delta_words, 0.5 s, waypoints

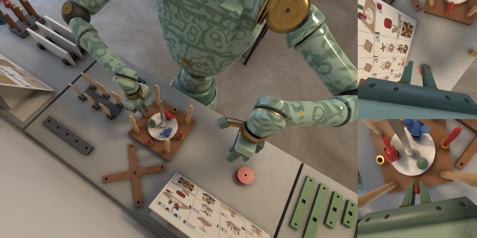R -109 755 359, 22 96 -15, -54 0 -84, 13. L 198 603 141, -16 96 -24, 44 29 85, 24. Base. Camera 832, 4 92 40, 100 -5 0

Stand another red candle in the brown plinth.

R down 8 cw 1 close 13 L right 0 B500500500
